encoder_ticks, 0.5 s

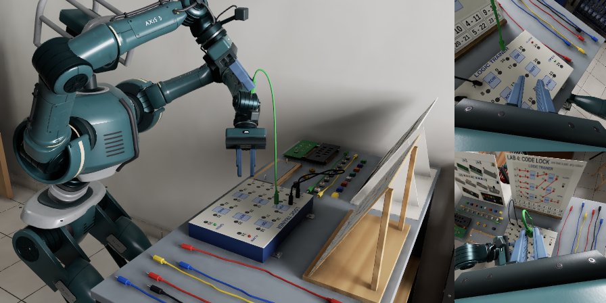R joints 144 26 -104 84 110 -77 43, 511 -79 403, 60 16 -78, 25 -97 0, 11. L joints 116 34 -112 102 121 -41 -19, 487 4 144, 18 -62 -77, -96 -26 -2, 22. Torso joints 267. Base. Camera 742 -1000 600, -27 89 -36, 96 30 0
3682,2344,861,3002,3304,1172,2539,11,3364,2433,777,3208,3423,1586,1833,22,267,0,0,2048

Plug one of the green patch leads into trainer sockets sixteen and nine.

3666,2300,869,3037,3283,1199,2610,0,3365,2433,777,3208,3423,1586,1833,22,267,0,0,2048
